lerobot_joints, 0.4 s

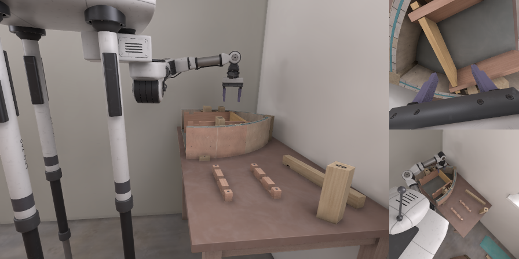R joints -70 103 81 92 77 98 89, 733 199 241, 1 0 -100, -91 40 0, 71. Torso joints 600. Base. Camera 110 -807 386, 36 89 -27, 93 -37 2
{"j1.pos": -69.6, "j2.pos": 103.1, "j3.pos": 81.3, "j4.pos": 92.4, "j5.pos": 76.8, "j6.pos": 97.7, "j7.pos": 89.1, "grip.pos": 64, "t1.pos": 600.2, "forward.pos": 0.0, "left.pos": 0.0, "turn_left.pos": 0.0}

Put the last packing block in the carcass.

{"j1.pos": -64.4, "j2.pos": 103.6, "j3.pos": 79.9, "j4.pos": 101.4, "j5.pos": 74.3, "j6.pos": 96.8, "j7.pos": 82.8, "grip.pos": 64, "t1.pos": 600.2, "forward.pos": -0.2, "left.pos": 0.0, "turn_left.pos": 0.0}
